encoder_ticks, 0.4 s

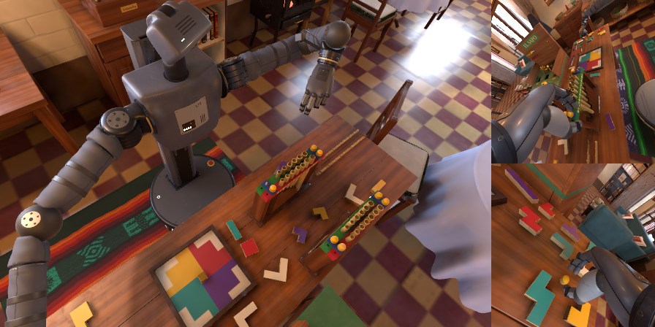R joints 80 69 -91 43 -62 49 140, 575 -655 801, 0 0 -100, 100 7 0, 30, tips 15 24 124, 24 69 125, 6 69 125, -10 40 67, -21 39 60. L joints 123 77 -80 112 126 -88 -14, 380 280 1121, 2 -2 -100, -49 87 -2, 25, tips 15 -27 124, 24 -67 125, 6 -67 126, -10 -40 66, -22 -38 59. Torso joints 570. Base. Camera 685 -313 1730, -36 40 -84, 65 75 8
2953,2831,1016,2541,1342,2608,3642,30,15,24,124,24,69,125,6,69,125,-10,40,67,-21,39,60,3445,2921,1141,3318,3485,1047,1890,25,15,-27,124,24,-67,125,6,-67,126,-10,-40,66,-22,-38,59,570,0,0,2048

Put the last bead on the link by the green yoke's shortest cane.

2908,2811,1026,2514,1374,2581,3612,16,15,31,124,24,62,125,6,61,125,-10,40,67,-21,39,59,3445,2922,1141,3318,3485,1047,1890,25,15,-27,124,23,-67,126,6,-68,126,-10,-41,65,-21,-39,59,570,0,0,2048
